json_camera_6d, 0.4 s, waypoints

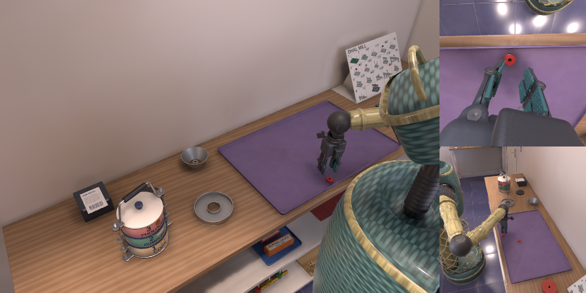R 450 86 1441, 2 77 64, -97 18 -18, 42. Base. Camera 1087, -3 -76 -65
{"arm": {"position": [0.450, 0.086, 1.441], "rotation": [0.256, 0.617, -0.744, -0.966, 0.179, -0.185], "gripper": 0.042}, "base": [0.000, 0.000, 0.000]}

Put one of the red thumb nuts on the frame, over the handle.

{"arm": {"position": [0.461, 0.085, 1.448], "rotation": [0.266, 0.612, -0.745, -0.964, 0.194, -0.185], "gripper": 0.042}, "base": [0.000, 0.000, 0.000]}
